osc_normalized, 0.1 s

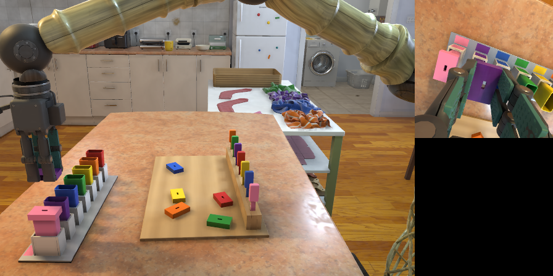R 926 -575 154, 0 0 -100, -61 -79 1, 30. Base. Camera 1112 126 454, -62 -71 -34, -75 66 1

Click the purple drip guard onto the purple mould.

[0.023, 0.000, -0.057, 0.004, -0.004, -0.017, 0.99, 0.000, 0.000, 0.000]
